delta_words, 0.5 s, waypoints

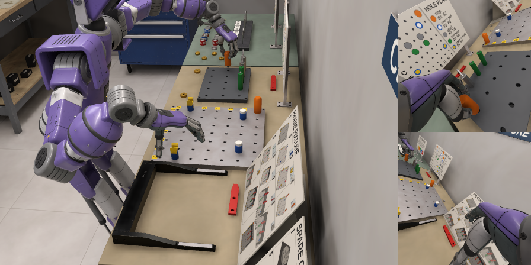R -94 680 977, 16 98 8, 88 -17 44, 96, tips 15 -12 123, 21 106 124, 4 106 125, -13 107 122. L 88 843 1925, 0 100 0, -78 0 62, 24, tips 14 -26 124, 24 -65 126, 6 -65 125, -10 -40 60. Base. Camera 924, -3 55 83, 100 6 0

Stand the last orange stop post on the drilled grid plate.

R right 0t500500500i500500500m500500500r500500500 L right 5 up 49 near 80 ccw 4 close 15t502485497i498508498m500505498r500498496 B500500500
